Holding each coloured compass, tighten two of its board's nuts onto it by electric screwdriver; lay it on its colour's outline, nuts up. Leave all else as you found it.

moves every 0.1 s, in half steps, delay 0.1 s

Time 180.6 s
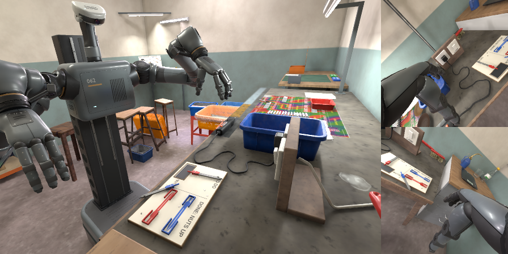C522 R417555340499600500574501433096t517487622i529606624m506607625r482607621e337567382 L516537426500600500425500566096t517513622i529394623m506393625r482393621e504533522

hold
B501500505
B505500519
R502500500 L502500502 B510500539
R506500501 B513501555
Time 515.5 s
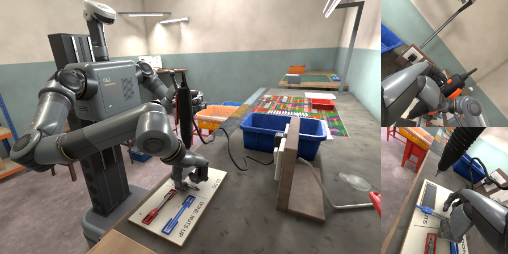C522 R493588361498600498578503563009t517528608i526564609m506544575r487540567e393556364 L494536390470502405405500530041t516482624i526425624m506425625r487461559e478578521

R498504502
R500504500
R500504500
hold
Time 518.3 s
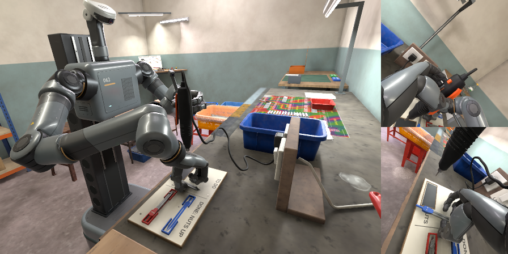C522 R493589361498600498578503563010t517528608i526564609m506544575r487540567e393557364 L494536390470502405405500530041t516482624i526425624m506425625r487461559e478578521

hold
hold
hold
hold
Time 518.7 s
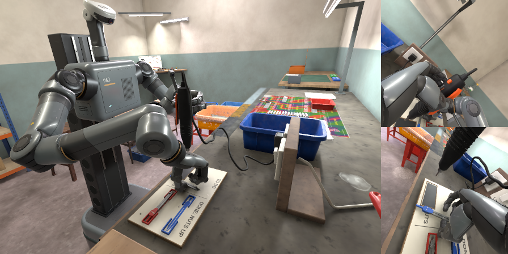C522 R493589361498600498578503563010t517528608i526564609m506544575r487540567e393557364 L494536390470502405405500530041t516482624i526425624m506425625r487461559e478578521

hold
Ri500502501
hold
hold
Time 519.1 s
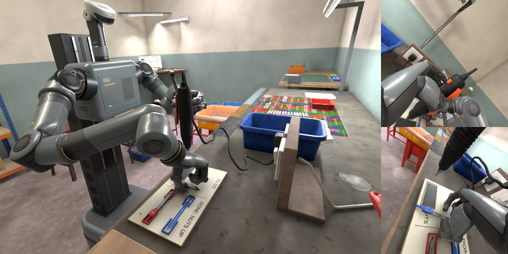C522 R493589361498600498578503563010t518528608i526564609m506544575r487540567e393557364 L494536390470502405405500530041t516482624i526425624m506425625r487461559e478578521

hold
hold
hold
hold
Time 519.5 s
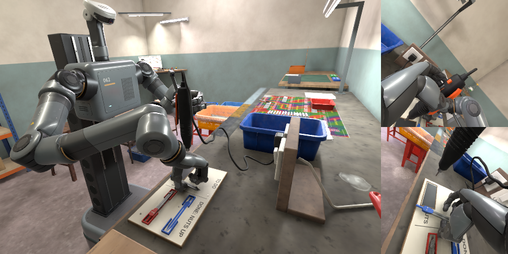C522 R493589361498600498578503563010t517528608i526565609m506544575r487540567e393557364 L494536390470502405405500530041t516482624i526425624m506425625r487461559e478578521

hold
Ri500502501
hold
hold
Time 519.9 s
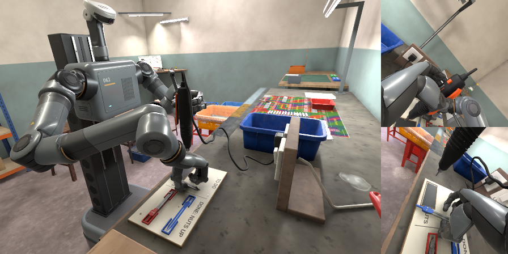C522 R493589361498600498578503563010t517527608i526565609m506544575r487540567e393557364 L494536390470502405405500530041t516482624i526425624m506425625r487461559e478578521

hold
hold
hold
hold
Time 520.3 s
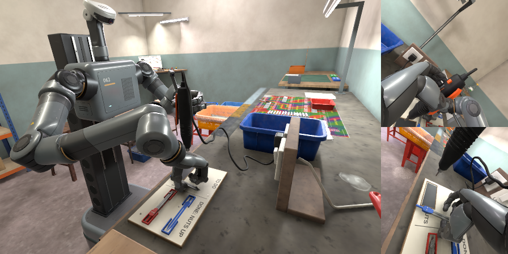C522 R493589361498600498578503563010t517527608i526565609m506544575r487540567e393557364 L494536390470502405405500530041t516482624i526425624m506425625r487461559e478578521

hold
hold
hold
hold
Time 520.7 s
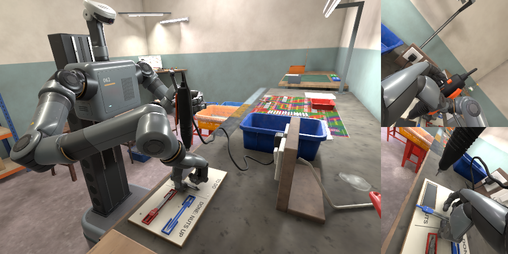C522 R493589361498600498578503563010t517527608i526565609m506544575r487540567e393557364 L494536390470502405405500530041t516482624i526425624m506425625r487461559e478578521

Ri500502500
hold
hold
hold
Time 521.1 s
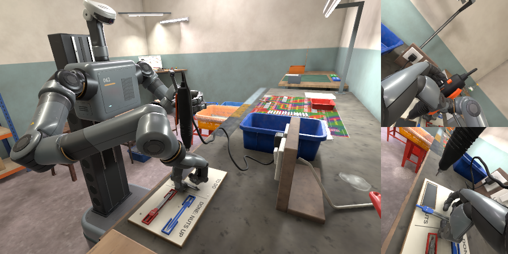C522 R493589361498600498578503563010t517527608i526566609m506544575r487540567e393557364 L494536390470502405405500530041t516482624i526425624m506425625r487461559e478578521

Ri500501501
Rt500505500i500496501
R498498500
R498498500i500495500
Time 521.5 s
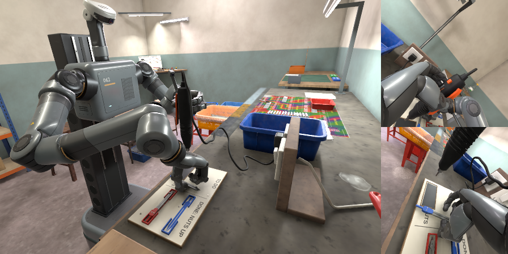C522 R493588361498600498578503563007t518530608i526564609m506544575r487540567e393557364 L494536390470502405405500530041t516482624i526425624m506425625r487461559e478578521

Ri500494500
R500498500i500494500
Rt500501500i500494500
Rt500503500i500494500
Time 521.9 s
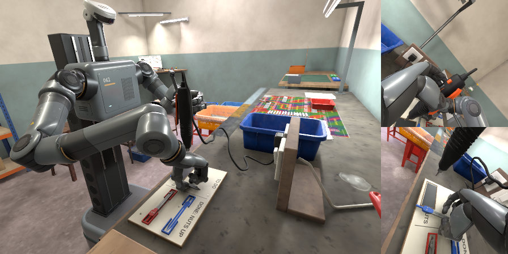C522 R493588361498600498578503563001t518533608i525556609m506544575r487540567e393557364 L494536390470502405405500530041t516482624i526425624m506425625r487461559e478578521

Rt500504500i500494500
Rt500500499i500499499
Rt501503498i500497497m500500499r500500498
Rm500500497r500500497
